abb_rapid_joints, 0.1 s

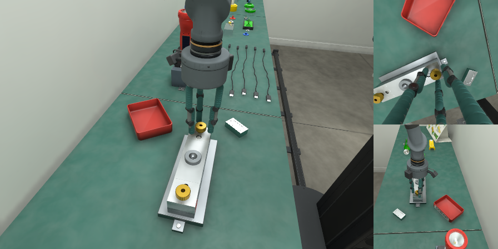R joints -37 30 55 110 -4 18 163, 530 135 85, -1 0 -100, 32 -95 0, 42. Torso joints 863. Camera 472 563 462, 16 -73 -66, -97 -24 2
MoveAbsJ [-36.7,29.9,54.7,110.3,-4.3,18.0,163.4], vmax, fine, tool0;
g_MoveTo 41.7;
Set_torso [862.7];

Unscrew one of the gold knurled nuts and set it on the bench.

MoveAbsJ [-36.8,30.1,55.2,110.4,-4.0,17.1,163.5], vmax, fine, tool0;
